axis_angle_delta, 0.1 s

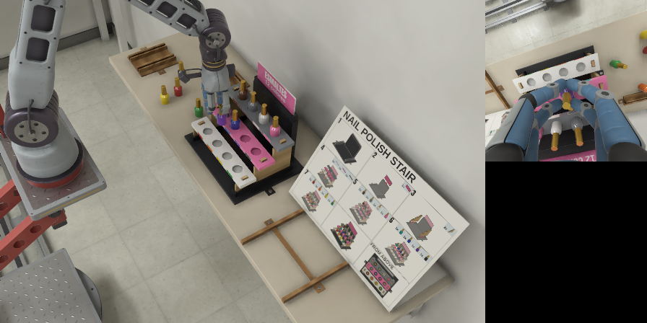R 693 -154 199, 0 1 -100, 29 96 1, 0, tips 18 -5 146, 18 7 146, -18 13 147, -18 -13 147. Base. Camera 186 -1072 1215, 35 54 -77, 84 -54 1

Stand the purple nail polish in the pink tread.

position: 1.9 -4.0 0.3; rotation: -0.04 0.00 1.00 9.3; thumb: 0.0 0.3 -0.1; index: 0.0 -0.3 -0.1; middle: 0.0 -0.7 -0.2; ring: 0.0 0.7 -0.2
base: 0.0 0.0 0.0
